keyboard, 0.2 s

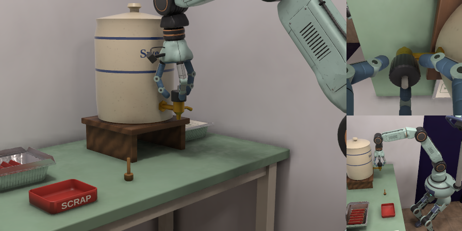R 16 185 1306, 8 99 9, -25 -7 97, 50, tips 0 -33 146, 29 15 146, -27 18 146. Base. Camera 1202, 0 19 98, 100 0 0

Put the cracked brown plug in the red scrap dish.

> r2 z2 thumb 0 0 1 index -1 1 0
